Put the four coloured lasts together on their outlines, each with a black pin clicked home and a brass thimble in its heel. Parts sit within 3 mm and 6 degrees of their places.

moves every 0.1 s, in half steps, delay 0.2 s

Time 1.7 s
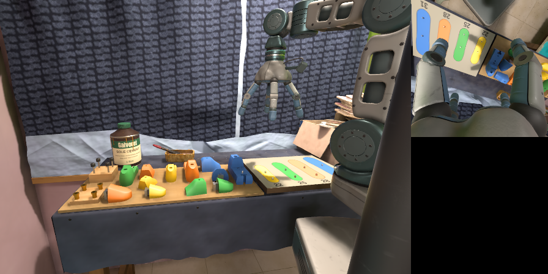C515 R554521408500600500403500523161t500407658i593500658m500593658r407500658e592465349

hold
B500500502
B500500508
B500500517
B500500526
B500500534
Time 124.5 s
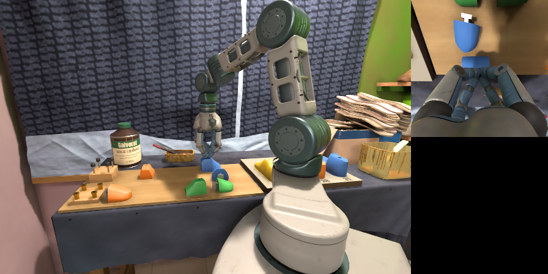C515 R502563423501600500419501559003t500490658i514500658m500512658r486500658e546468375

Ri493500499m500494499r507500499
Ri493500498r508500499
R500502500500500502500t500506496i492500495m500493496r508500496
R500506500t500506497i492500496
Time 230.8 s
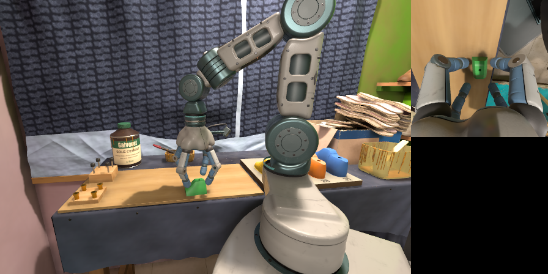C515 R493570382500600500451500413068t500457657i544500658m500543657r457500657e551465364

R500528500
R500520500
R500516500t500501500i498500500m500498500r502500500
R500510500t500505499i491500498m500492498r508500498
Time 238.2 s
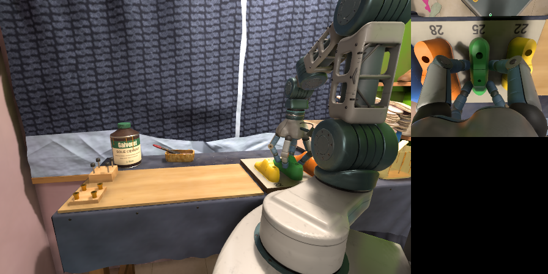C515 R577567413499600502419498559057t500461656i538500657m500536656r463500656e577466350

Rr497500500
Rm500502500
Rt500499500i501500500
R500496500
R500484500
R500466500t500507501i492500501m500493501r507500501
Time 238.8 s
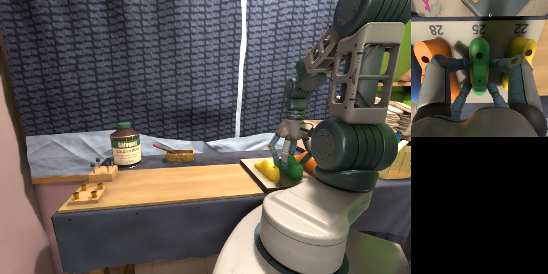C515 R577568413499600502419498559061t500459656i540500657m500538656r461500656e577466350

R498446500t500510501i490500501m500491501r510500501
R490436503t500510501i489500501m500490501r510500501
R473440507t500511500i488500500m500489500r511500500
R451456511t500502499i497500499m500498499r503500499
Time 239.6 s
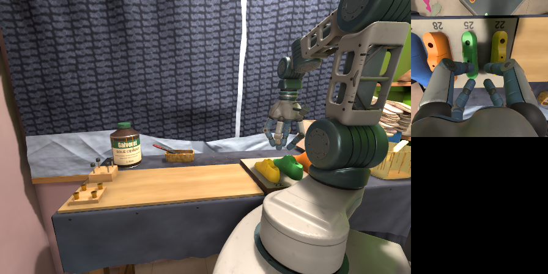C515 R565551416499600502419498559031t500474656i523500656m500524656r476500656e574466346

R387500514t500501500i498500500m500498500r502500500
R387500512500500500500t500508497i489500495m500489495r511500495
R385500512t500501499i498500499m500499499r502500499
R384500508t500505498i493500497m500493497r507500497
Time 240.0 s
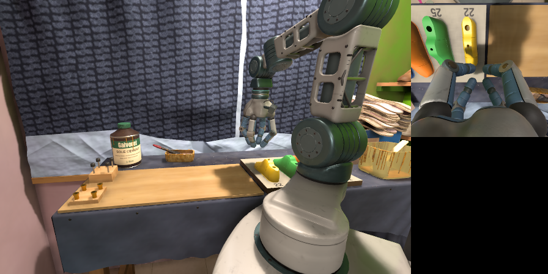C515 R539551420500600502419499559024t500477657i520500656m500520656r480500656e568465356

R386500504t500498501i503500502m500503502r497500502
R386500502t500503500i496500499m500496499r504500499
R387500498t500497502i507500503m500506503r493500503
R389500496498498500500i506500502r494500502
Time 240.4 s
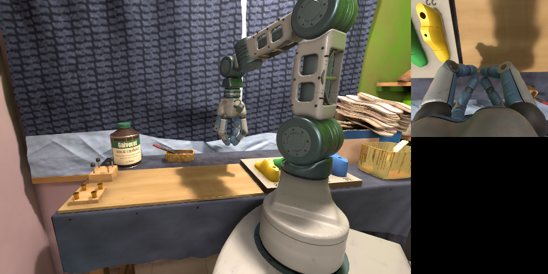C515 R514551421500600502419499559019t500479656i517500655m500517655r483500655e557466365

R389500492
R386500490
R386500486
R388500484
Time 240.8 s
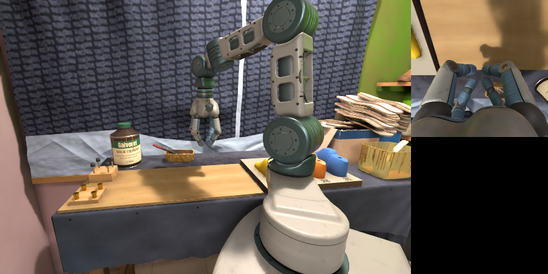C515 R493551420500600501419500558025t500477657i522500657m500522657r478500657e542467372

R387500482
R389500479e426518520
R389500475
R391500473
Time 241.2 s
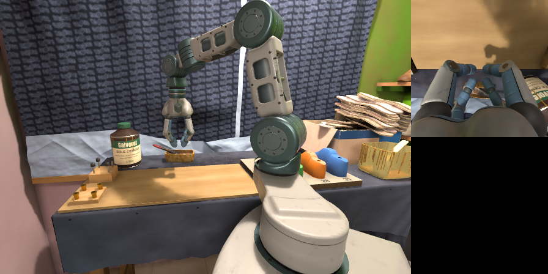C515 R469550416500600501419500558026t500477657i522500657m500522657r478500657e525469377

R388500470
R390502467
R392500465
R396504463
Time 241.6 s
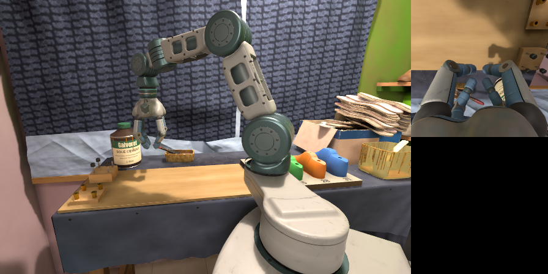C515 R443550409500600501419500558026t500477657i522500657m500522657r478500657e507474378

R404510464500500500500
R420520468
R439536476
R458548482500500502500
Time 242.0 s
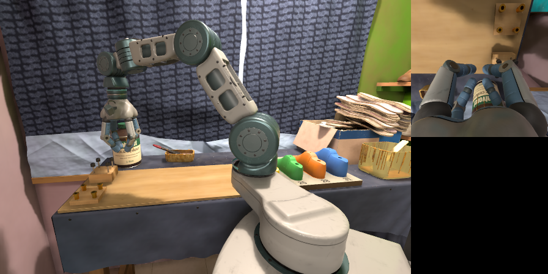C515 R425552403501600500419501558026t500477657i522500657m500522657r478500657e490480376

R477550490
R489542495
R498528498
R500516500
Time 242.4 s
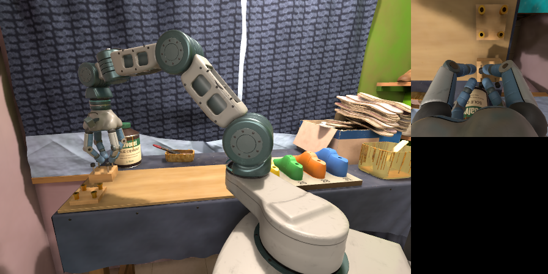C515 R417562399501600500419501558026t500477657i522500657m500522657r478500657e484484376

R500508500
R500502500
hold
hold
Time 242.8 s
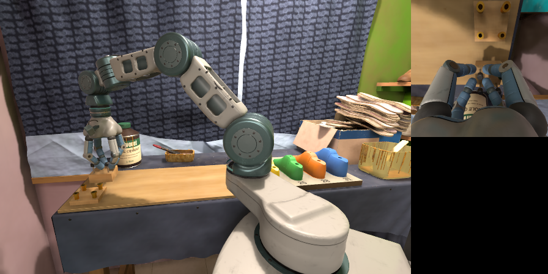C515 R417565399500600500419500558026t500477657i522500657m500522657r478500657e483484376

hold
R498498500t500505500i495500500m500495500r504500500
hold
Rt500505500m500495500r504500500
Rt500505500i495500500m500495500r504500500
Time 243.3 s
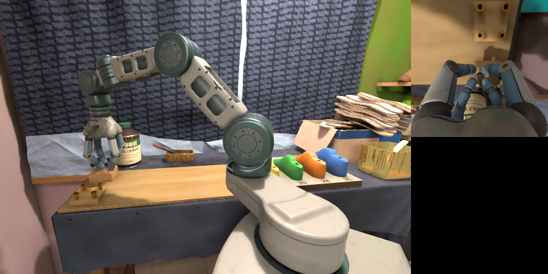C515 R417564399500600500419500558020t500481657i519500657m500519657r480500657e483484376

Rt500505500i495500500m500495500r504500500
Rt500505500i495500500m500495500r504500500
Rt500500499i498500500m500499500r505500500
Rt500499499i500500499m500500499r505500500
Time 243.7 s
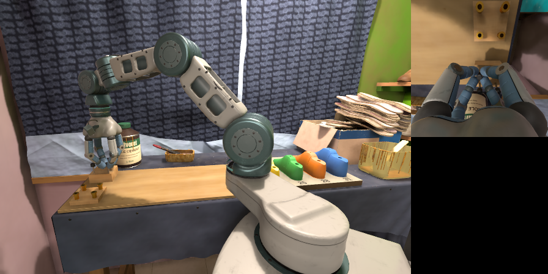C515 R417564399500600500419500558011t500485658i515500658m500515658r484500657e483484376

Rt500506497i492500496m500491496r506500497
Rt500515493i479500488m500479488r517500489
Rt500517491i475500485m500475485r522500485
Rt500516492i476500486
Rt500515492i477500486r521500487
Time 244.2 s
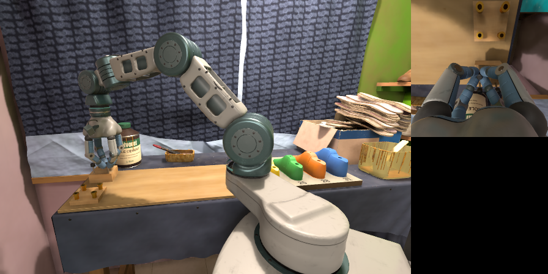C515 R417564399500600500419500558008t500487657i514500657m500514657r487500657e483484376

hold
hold
R500496500
R500490500
R500480500
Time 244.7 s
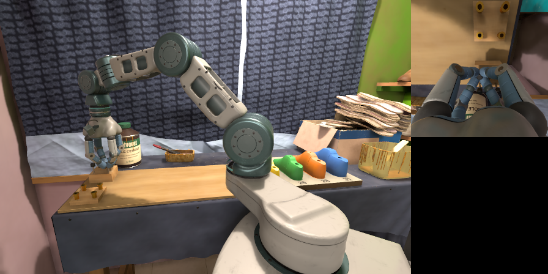C515 R417564399500600500419500558008t500487657i514500657m500514657r487500657e483484376

R500472500
R500460500
R500450500
R504442502
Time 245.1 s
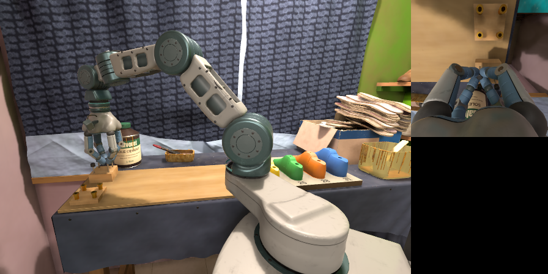C515 R417557399500600500419500558008t500487657i514500657m500514657r487500657e484483375

R510438503r520500488e516494500
R524442503498500500500e527488505
R543450508t500517490i474500484m499473483r523500486
R558466512t500519488i471500481m499470480r525500483
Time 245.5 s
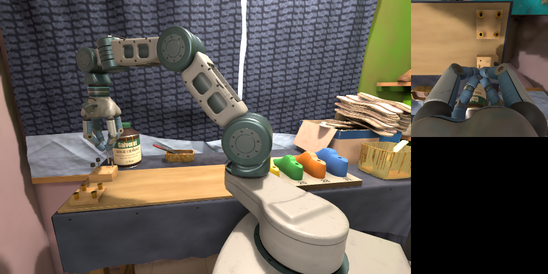C515 R419546400500600500419500558008t500487657i514500657m500514657r487500657e487481375

R566480515t500515492i477501486m499476486r520501488
R562492514m499476486
R551496511t500516491i476501485m499475484r521501487
R535500506i476501485m499475484r521501487
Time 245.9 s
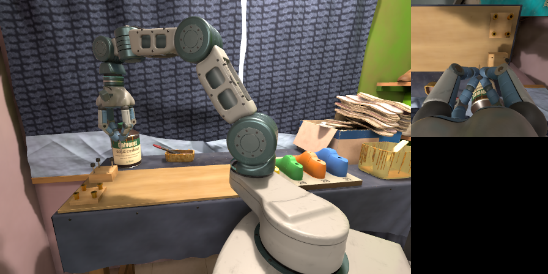C515 R432541402500600500419500558008t500487657i514500657m500514657r487500657e499475376

R521500504i476501485m499475484r521501487
R508500501i476501485m499475484r521501487
hold
hold
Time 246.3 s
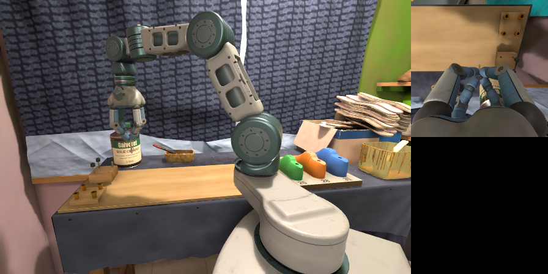C515 R437541403500600499419500558008t500487657i514500657m500514657r487500657e504473376

hold
R503500506
R516500522
R542498554
R576496591
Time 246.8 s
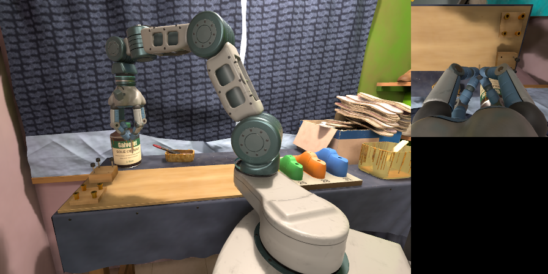C515 R439541406500600499419500558008t500487657i514500657m500514657r487500657e504474376

R615496623i476501485m499474484r520501488
R658498642t500518490i474501484m499473483r522501487
R701496648t500520488i471501481m499470480r525501484e598486530
R740496640t500521486i469501478m499468477r527501481e611484521
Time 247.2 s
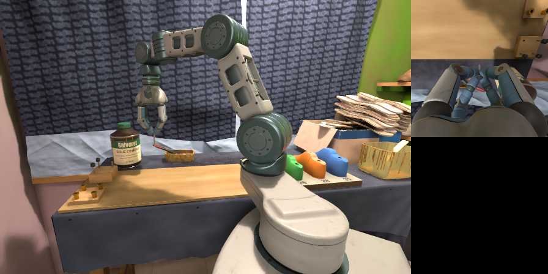C515 R466541433500600499419500558008t500487657i514500657m500514657r487500657e517473383

R774496618502500500500t500521487i469501479m499468477r527501482e619486508
R805498587i469501479m499468477r527501482e624488493
R818498543i469501478m499468477r527501482e622488477
R816498499i469501478m499468477r527501482e613488464
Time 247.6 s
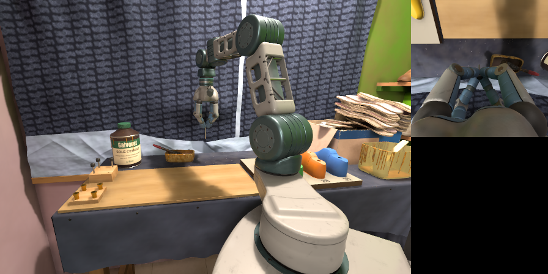C515 R525540455499600500419499558007t500487656i513500657m500513657r487500656e542470386

R801498458i469501478m498468477r527501482e600490453
R774500427i469501478m498468477r527501482e585490447
R739500404i469501479m498467477r527501482e569492445
R698502395i469501479m498467477r527501482e553494446
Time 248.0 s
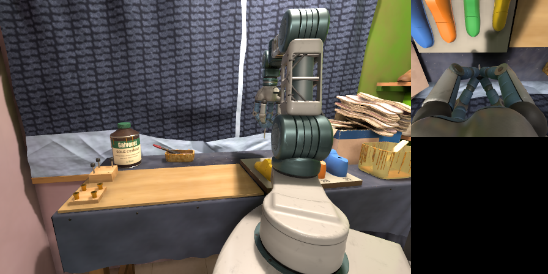C515 R579540447498600500419499558007t500487656i513500657m500513657r487500656e564468377

R654502395i469501478m498467477r527501482e537496452
R613500412i469501478m498468477r527501482e524496461
R576500436i469501478m498468477r527501482e513496474
R540502464i469501478m498467477r527501482
